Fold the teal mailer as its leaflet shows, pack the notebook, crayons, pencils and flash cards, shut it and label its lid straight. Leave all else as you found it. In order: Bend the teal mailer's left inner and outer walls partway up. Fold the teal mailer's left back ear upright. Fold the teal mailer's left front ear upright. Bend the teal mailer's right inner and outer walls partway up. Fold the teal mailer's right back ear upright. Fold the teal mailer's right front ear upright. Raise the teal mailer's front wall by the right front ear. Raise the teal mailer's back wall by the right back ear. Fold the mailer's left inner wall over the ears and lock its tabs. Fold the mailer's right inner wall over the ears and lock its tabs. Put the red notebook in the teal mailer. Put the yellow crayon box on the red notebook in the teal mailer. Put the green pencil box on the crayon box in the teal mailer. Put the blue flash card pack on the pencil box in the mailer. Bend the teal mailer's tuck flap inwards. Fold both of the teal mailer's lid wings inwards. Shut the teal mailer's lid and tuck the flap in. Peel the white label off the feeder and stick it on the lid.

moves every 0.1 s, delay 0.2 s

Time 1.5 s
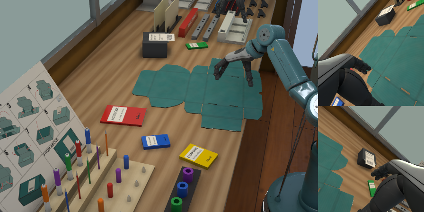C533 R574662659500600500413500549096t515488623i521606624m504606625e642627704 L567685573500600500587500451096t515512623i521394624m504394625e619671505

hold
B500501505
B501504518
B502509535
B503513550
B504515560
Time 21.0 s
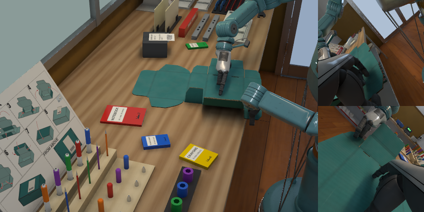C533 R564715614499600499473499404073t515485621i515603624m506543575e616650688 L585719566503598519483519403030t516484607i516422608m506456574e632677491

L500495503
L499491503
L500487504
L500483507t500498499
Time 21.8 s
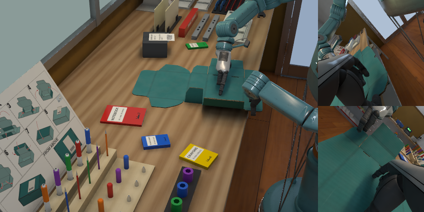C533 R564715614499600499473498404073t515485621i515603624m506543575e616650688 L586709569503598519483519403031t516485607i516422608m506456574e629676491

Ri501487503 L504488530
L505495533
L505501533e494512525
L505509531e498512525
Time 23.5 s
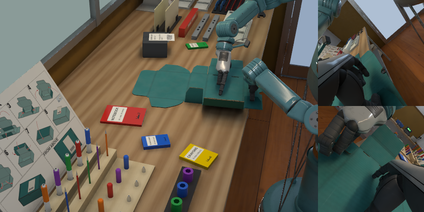C533 R564715614499600499473498404073t515485621i515603624m506543575e616650688 L591715599502598518483518403029t516483606i516422608m506456574e624685512

R504484511499499500500t500517494i500486490 L490472479500495500500t500502500
R505480522497499501500t501513486i501491485 L488468479500493500500
R508484535496499501500t500507491i500497493 L488470482499492499500t499500500
R511490545494498501500t500505491i500497493 L486479493498489499500t500499500
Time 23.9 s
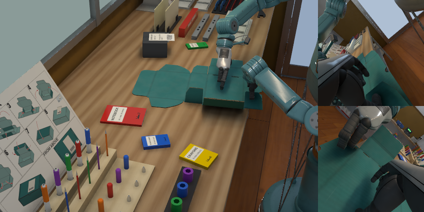C533 R565712617500600498474498403043t515506620i515584620m506543575e617648691 L588709594502598519487519403030t516484607i516422608m506456574e623683507

R511493549493498501500t500506497i500497500m500500499e530496532 L484488503496486499500
R511494551494498501500t501514496i502487496m500500497 L484495512495484499500e494504518
R511495550494497501500t500502500i500499500m501500500 L483499516495482499500
R512500550495497501500t500505499i501495497m500500498 L483501518494482499500
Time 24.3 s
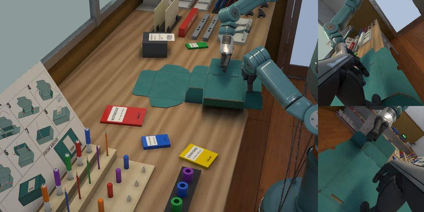C533 R569706634498599490476490403031t516515609i516578609m506543574e628647705 L582699590500599516504516401030t516484607i516422608m506456574e620680505

R511505549496498501500t500494499i499506499m500500502 L483501518494482499500
R509509547497498500500 L483501518495482499500
R508511542497497500500 L483503517495483499500
R505511532 L483511514496487500500
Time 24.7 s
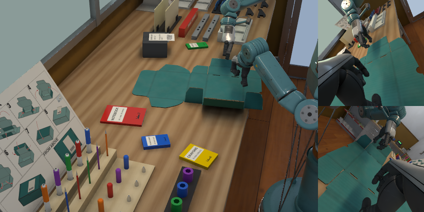C533 R574705655496598482480482404022t516521608i517573607m506543573e641646714 L575699597499600507530507405030t516484607i516422608m506456574e617682516

R504510521i500501500 L484518510497491500500
R502512511 L486522506498495500500
R501513505500500500500 L488522503
R500511502e497501498 L493515501
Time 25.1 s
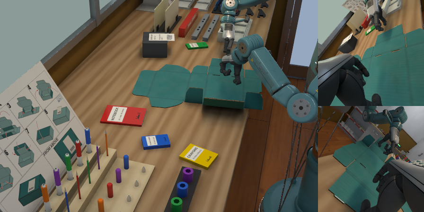C533 R577710669496598479483479404029t516516607i516577607m506543575e645647716 L568703603500600501548501412030t516484607i516422608m506456574e614682525

R500507502e498500499 L497507500
R500503501 L499503500
hold
hold
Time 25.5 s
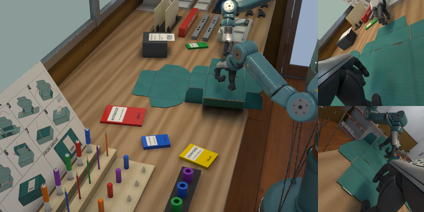C533 R577714671496598479483479404029t516516607i516578607m506543575e645648715 L564710604500600500550500413030t516484607i516422608m506456574e615683526

hold
hold
hold
L501499500
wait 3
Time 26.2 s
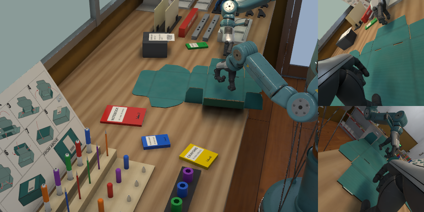C533 R577714671496598479483479404029t516516607i516578607m506543575e645648715 L564710604500600500550501413030t516484607i516422608m506456574e615683526

Lt500500501i500499502m500500501
Lt501504508i500493510m500499511
Lt502513514i502483516m499490531
Lt498522514i504478513m498461546
Lt498522509i505484507m498441538
Lt499514503m499455519
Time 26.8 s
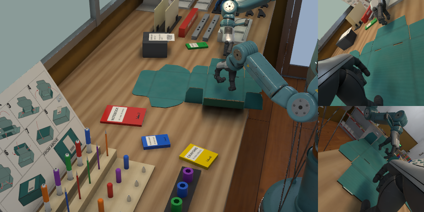C533 R577714671496598479483479404029t516516607i516578607m506543575e645648715 L564710604500600500550501413039t517489615i516414618m506456588e615683526

Lt500507499i502496499m500474502
Lt500503499m500488499
hold
hold
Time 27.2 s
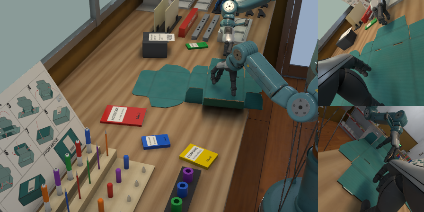C533 R577714671496598479483479404029t516516607i516578607m506543575e645648715 L564710604500600500550501413096t516510624i521397625m504401626e615683526

L500503500
L500507500
R500502500 L501512500
R500504500 L501515501
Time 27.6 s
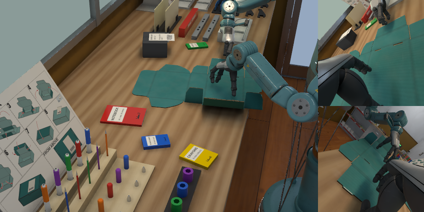C533 R577714671496598479483479404029t516516607i516578607m506543575e645648715 L564710604500600500550501413096t515512623i521398626m504394625e615683526

R500508501 L500516501
R500511501 L500515501
R500510497 L501516499
R498505493 L501515498i500495498m500497501
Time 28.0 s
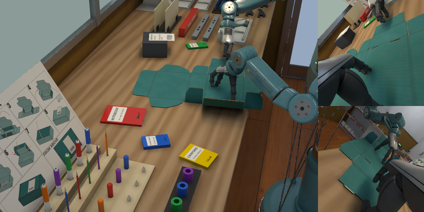C533 R577716671496598479483479404029t516516607i516578607m506543575e645649714 L564715604499600501550502413096t515512623i521398626m504395625e617684526

R497503491 Li500494498m500496501
R497503493 Lt500498501i501493498
R498500496 Lm501495501
R499497498 Li500499500m501494502
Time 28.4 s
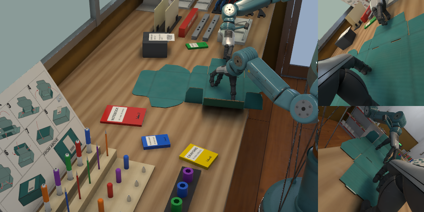C533 R577718669496598480483479404029t516516607i516578607m506543575e644650713 L564715605497600502550503413096t515514622i521397625m504397624e617684526

R499497500 Lt500497501m501493502
R500499504 Li500502501
R500503504 Lm500492500
R499506502 Lm500492500
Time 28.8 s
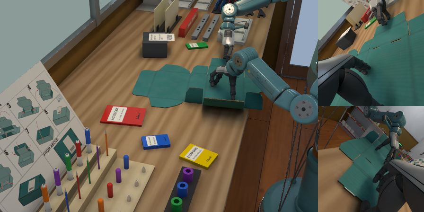C533 R577717669496598480483479404030t516515607i516578607m506543575e644650713 L564715604497600503550504413096t516513623i521393624m505397625e617684526

R498505498 Lt499497500m499491500
R498503496
R498500495 Lm499491499
R498496497
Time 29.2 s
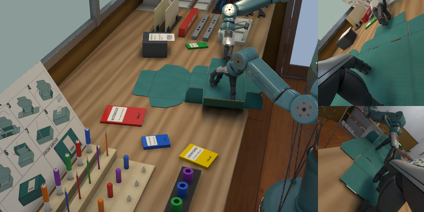C533 R577718669496598480483479404030t516516607i516578607m506543575e644651713 L564715604497600503550504414096t515513623i521394624m505396626e617684526

R498489497 Lt500495501
R498482496 Lt500494501m500497500
R497476493e500487506 Lm500499501
R497472489t500502499 L501515498499500498500m500501501
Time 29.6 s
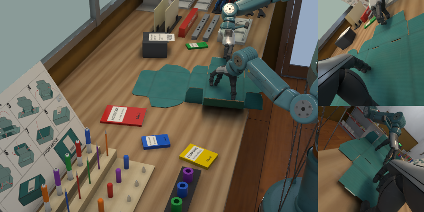C533 R577716668496598480482479404031t516515607i516578607m506543575e644650714 L564715604498600502550503413096t515513622i521394624m504388625e617684526

R496469483 Lm500503501
R495469478t499503499 Lm500504501
R494470473 Lm500505501
R493472470 Lm500506502
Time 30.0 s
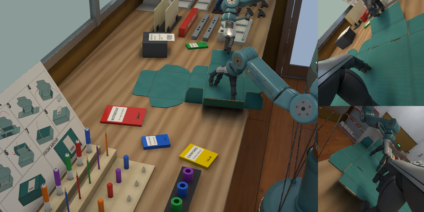C533 R576704665496598480483479404031t516515607i516578607m506543575e644645716 L564715604498600502550502413096t515513622i521394624m504388624e617684526

R492476467 Lm500507502
R492480465e483493493 Lm500508502
R492487463 Lm500509503
R492493461 Lm500510503
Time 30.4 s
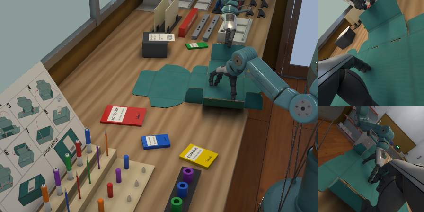C533 R574692652496598480483479404029t516517607i516578607m506543575e640642715 L564715604498600502550502413096t515513622i521394624m504388624e617684526

R492500461 Lm500511503
R492505462 Lm500512503
R490500480500501500500 Lm500513503
R487488506500503500500t500499500 Lm500514503
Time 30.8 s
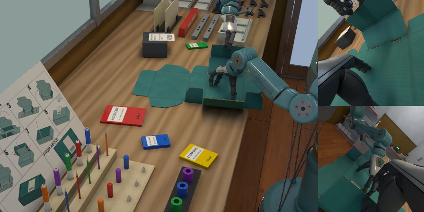C533 R571688636496598480483479404028t515517607i516578607m506543575e632641710 L564715604498600502550503413096t515514622i521394624m504388624e617684526

R477484524499507500500 Lm500515503
R467489529499511500500e497491501 Lm500516503
R459496528500513500500t500499500e493492497 Lm501516503
R456501528501514500500 Lm501517503
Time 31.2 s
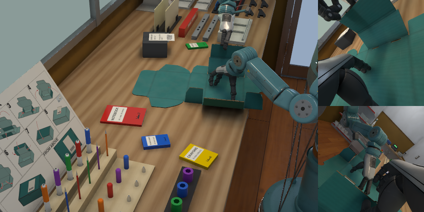C533 R565684635495598480478479405029t516517607i516578607m506543575e629640708 L564715605498600502550503413096t515514622i521394624m504389624e617684526

R457508528501516500500 Lm501518503
R459514529501517500500 Lm501519503
R466523527501516500500 L502515497
R474530522501514500500 Lm500519502
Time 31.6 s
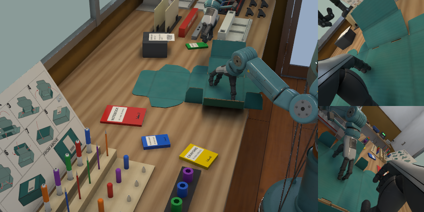C533 R548684647492598481458479411030t516516607i516578607m506543575e625639705 L564715605498600502550503413096t515514622i521394624m504390625e617684526

R487536515501511500500 Lm500518502
R499540509501506500500 Lt499493501m500517502
R508541504e507516499
R510539501e508515499
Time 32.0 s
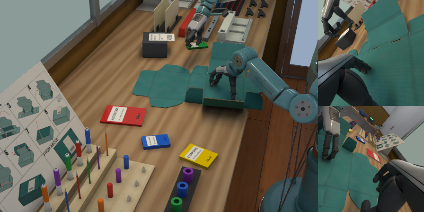C533 R537696657489598484441480422030t516516607i516578607m506543575e623643701 L564715605498600503550504413096t515514622i521394624m504394625e617684526

R509530501
R506519500
R502509500 Lm501512502
Lm501511502
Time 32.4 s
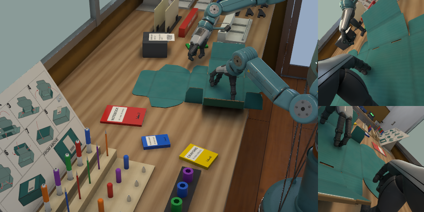C533 R541711658488598485440481422030t516516607i516578607m506543575e625650700 L564715605498600503550504413096t515513622i521394624m504397625e617684526

R499501500500501500500
Lm500510503
R499501500500500500500
Lm500509503
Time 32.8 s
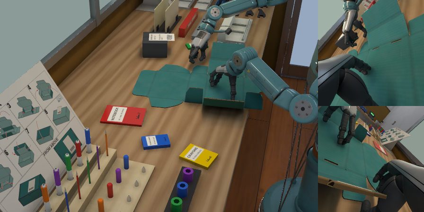C533 R542713658488598485439481423030t516516607i516578607m506543575e626651700 L564715605498600503550504413096t515512622i521394624m504397625e617684526

Lm500508502
hold
R500504500 Lm500507502
R501507500 Lm500506502
R503512500
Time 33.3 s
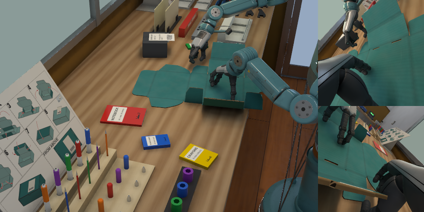C533 R542713658488598485440481423030t516516607i516578607m506543575e626651700 L564714605497600503550504413096t515512622i521394624m504397626e617684526

R505515498 Lm500505501
R503511494
R499504491 Lm500504501
R498503491
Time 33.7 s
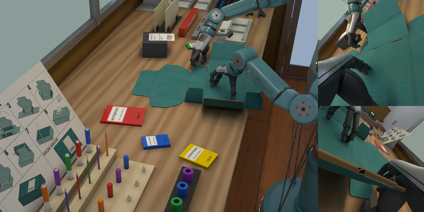C533 R544718658488598485440481423030t516516607i516578607m506543575e627653700 L564714605497600503550504413096t515512622i521394624m504396626e617684526

R498503494t501500500 Lm500503501
R498500495
R498497496 Lm500502501
R498492495 Lm500502502
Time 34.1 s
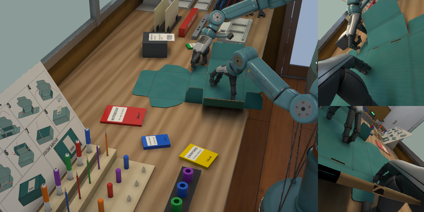C533 R544718655488598485439481423031t515515607i516578607m506543575e627654699 L564715605497600503550503413096t515512622i521394624m504396625e617684526

R498487494t503502499 Lm500501502
R497483491
R496481488t503503499e496487504 Lt500496501
R496480482 Lm500500501
